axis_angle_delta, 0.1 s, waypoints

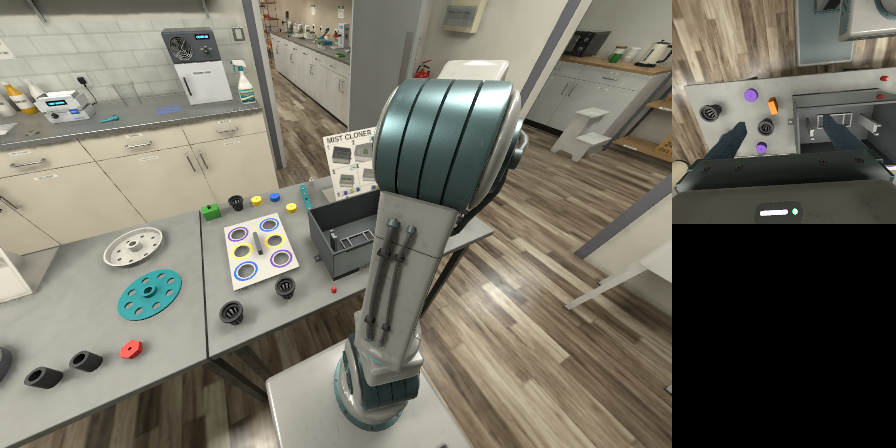R 313 -337 1091, 0 0 -100, 0 100 0, 110. Base. Camera -3 115 1460, 64 -30 -71, -42 -91 0

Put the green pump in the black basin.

position: 0.0 0.0 -2.2
base: 0.0 0.0 0.0
